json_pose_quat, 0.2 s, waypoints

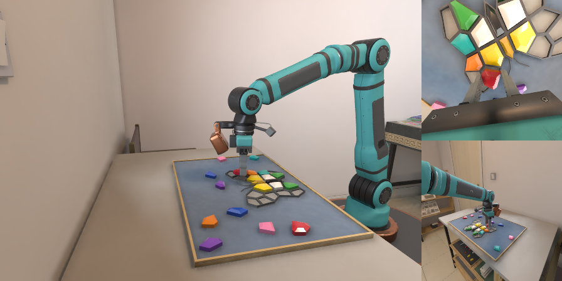R 740 72 48, 0 0 -100, 39 92 0, 41. Camera 1084 787 355, -30 -92 -26, -95 31 0
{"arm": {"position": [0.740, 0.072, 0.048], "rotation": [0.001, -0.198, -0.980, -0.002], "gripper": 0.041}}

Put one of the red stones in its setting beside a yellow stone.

{"arm": {"position": [0.740, 0.073, 0.037], "gripper": 0.031}}
